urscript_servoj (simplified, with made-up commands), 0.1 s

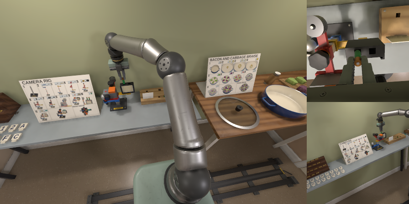R joints 2 49 49 62 -35 84 40, 630 232 260, -1 -1 -100, -1 -100 1, 12. Torso joints 534. Base. Camera 9 137 721, 64 -11 -76, -17 -99 0
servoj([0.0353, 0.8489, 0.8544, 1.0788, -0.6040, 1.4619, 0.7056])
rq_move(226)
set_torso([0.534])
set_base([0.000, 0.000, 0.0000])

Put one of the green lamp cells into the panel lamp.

servoj([0.0490, 0.8616, 0.8820, 1.0933, -0.6297, 1.4554, 0.7212])
rq_move(255)
